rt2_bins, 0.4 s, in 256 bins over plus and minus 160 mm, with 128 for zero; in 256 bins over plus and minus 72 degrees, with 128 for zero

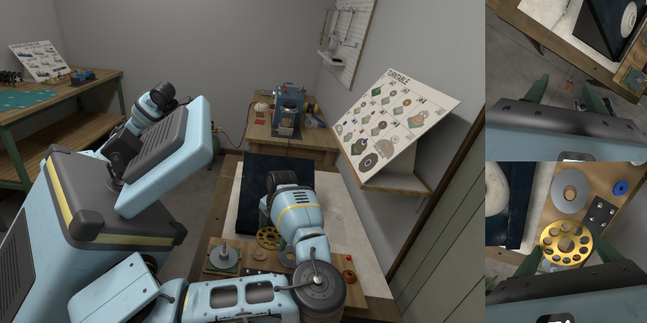R 509 -204 136, 0 -1 -100, -13 -99 1, 94. L 484 272 280, 38 -19 -91, -42 -91 1, 65. Base. Camera 26 -569 756, 58 64 -51, 77 -63 8

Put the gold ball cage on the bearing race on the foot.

0 70 172 133 128 128 134 58 128 128 128 128 128 128 105 128 128 128
